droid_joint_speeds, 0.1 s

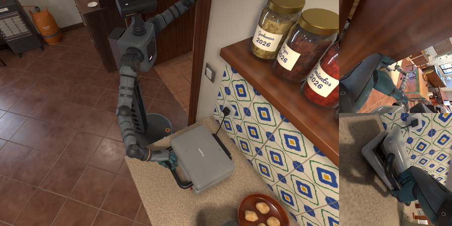R joints 5 51 43 59 84 -76 -106, 406 -573 80, 51 -25 -83, 69 69 21, 5, tips 15 40 123, 21 57 124, 3 63 126, -12 67 122, -27 56 109. L joints 110 48 -33 84 -53 90 -86, 314 108 629, -38 -91 -16, -89 32 31, 96, tips 15 12 123, 21 -106 124, 4 -106 125, -13 -107 122, -28 -104 102. Torso joints 817. Camera 550 -922 1071, -20 55 -81, 95 30 -3

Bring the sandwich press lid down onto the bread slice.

[0.00, 0.00, 0.00, -0.02, 0.00, 0.00, -0.02, 1.00, -0.002, -0.012, 0.004, 0.002, -0.011, -0.001, 0.001, -0.011, -0.002, 0.000, 0.000, 0.000, 0.000, 0.000, 0.000, 0.00, 0.00, 0.00, -0.01, 0.00, 0.00, -0.01, 0.00, 0.000, 0.000, 0.000, 0.000, 0.000, 0.000, 0.000, 0.000, 0.000, 0.000, 0.000, 0.000, 0.000, 0.000, 0.000, -0.001]
